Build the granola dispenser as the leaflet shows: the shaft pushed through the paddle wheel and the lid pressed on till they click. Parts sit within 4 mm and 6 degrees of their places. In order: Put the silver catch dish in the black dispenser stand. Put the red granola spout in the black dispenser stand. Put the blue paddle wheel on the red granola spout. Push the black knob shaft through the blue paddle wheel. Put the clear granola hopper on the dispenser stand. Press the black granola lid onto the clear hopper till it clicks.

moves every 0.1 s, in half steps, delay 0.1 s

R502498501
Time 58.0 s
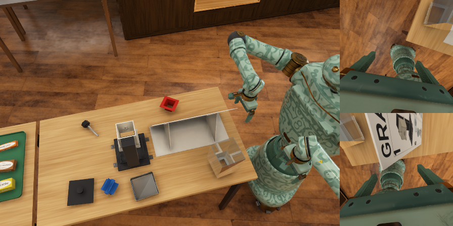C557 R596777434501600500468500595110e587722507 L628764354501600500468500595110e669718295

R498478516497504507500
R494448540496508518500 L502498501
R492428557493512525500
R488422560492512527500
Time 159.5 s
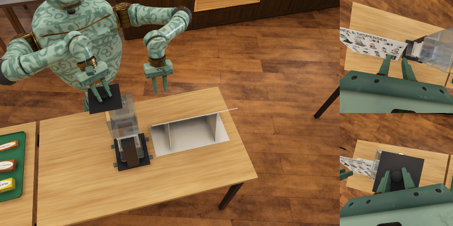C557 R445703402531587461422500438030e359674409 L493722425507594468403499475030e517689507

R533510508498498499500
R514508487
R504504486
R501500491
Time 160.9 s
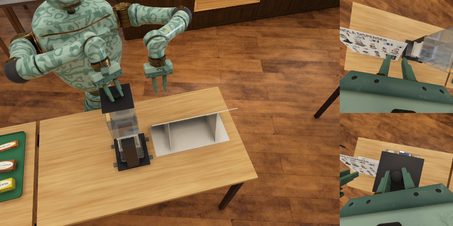C557 R454706403528589463422499438030e368676412 L493722425508594468403499475030e517689507

R503512488
R500514496
R498512499
R498510499
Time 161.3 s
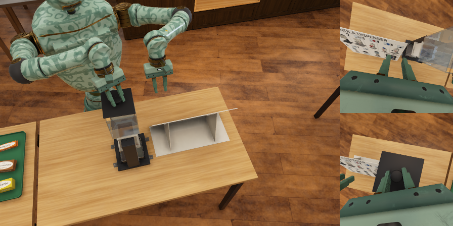C557 R455710400524591465421497438030e371677412 L493722425507594468403499475030e517689507

R501504498
R504500498
R509498496
R510500494
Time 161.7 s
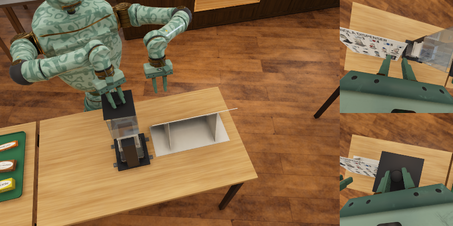C557 R455711399524591465421497438030e372678412 L493722425507594468403499475030e517689507

R504506498493500492500e494516490
R496512502487500486500
R492512502492500490500
R494506503
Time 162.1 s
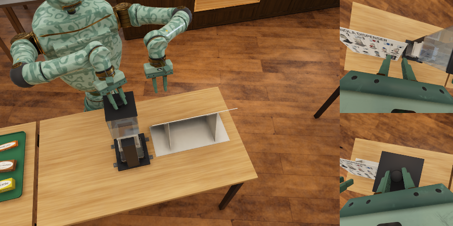C557 R456713398530587460421499438030e369681409 L493722425507594468403499475030e517689507

R498504503
hold
hold
R499512502
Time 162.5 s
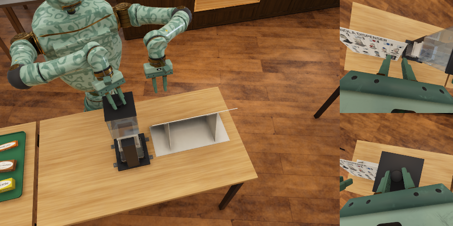C557 R455713399530587460421499438030e368681409 L493722425507594468403499475030e517689507

R499520502
R499526502
R497530501502500504500
hold
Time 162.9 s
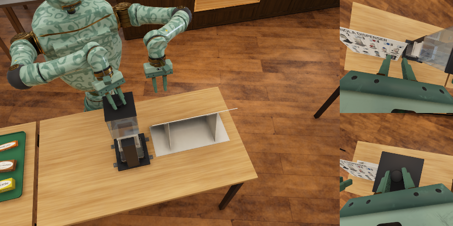C557 R455713399531586459421499438030e368682409 L493721425507594468403499475030e517689507

hold
R496520502
R498510503
R497502501
R499494502
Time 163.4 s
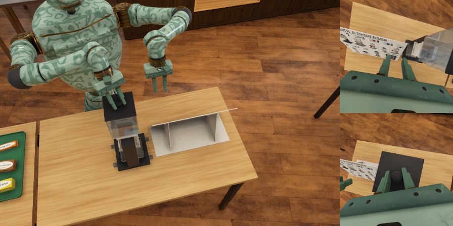C557 R455713399530587460421499439030e368681409 L493722425507594468403499475030e517689507

R499492502
hold
R497494501
hold
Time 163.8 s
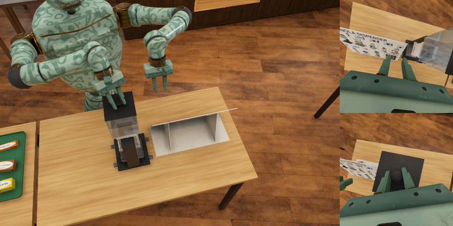C557 R455713399530587461421499438030e368681409 L493721425507594468403499475030e517689507

hold
hold
R499510502
R499522502
R496530502
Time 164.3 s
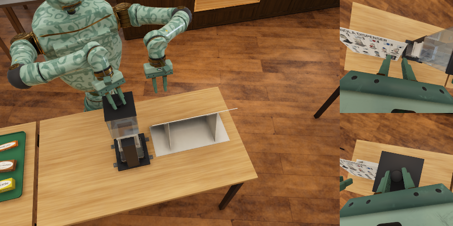C557 R455713399530587460421499438031e368681409 L493721425507594468403499475030e517689507

R499542502
R499544502
R499540502
R499524502
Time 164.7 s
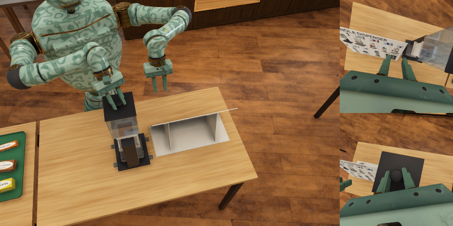C557 R455714399532585458421500439031e367682409 L493721425508594468403499475030e517689507

R499508502
R499498502
R499490502
hold
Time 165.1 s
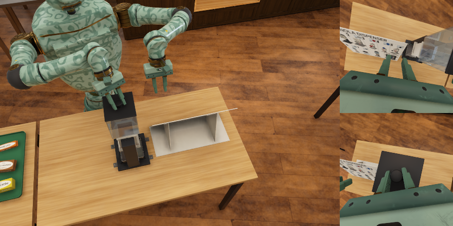C557 R455714399530587460421499439030e368681409 L493722425507594468403499475030e517689507

hold
R496494502
hold
hold
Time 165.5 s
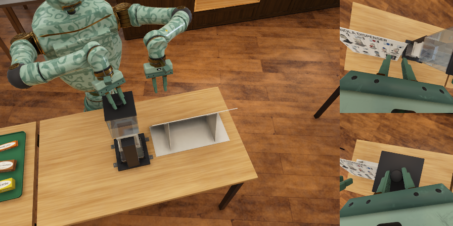C557 R455713399530587461421499438030e368681409 L493721425507594468403499475030e517689507

hold
R499500502
R499504502
R497506501
R497506501
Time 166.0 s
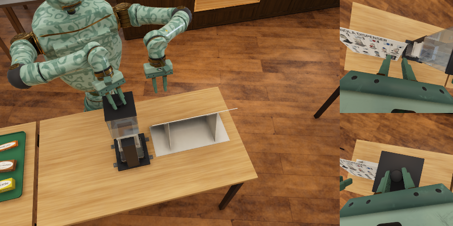C557 R455713399530587461421499438030e368681409 L493722425507594468403499475030e517689507

hold
hold
hold
R500504500501500503524
hold
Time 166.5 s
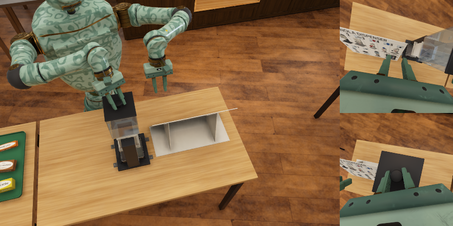C557 R455713399530587460421499438037e368681409 L493721425507594468403499475030e517689507

hold
R501504503
R501488503
R498462503500500500500
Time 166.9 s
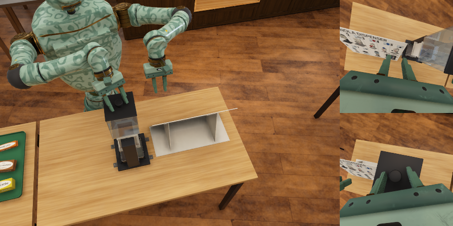C557 R455713399529587461421499438054e368681410 L493722425507594468403499475030e517689507

R481446509
R454452524
R431466534
R419478536
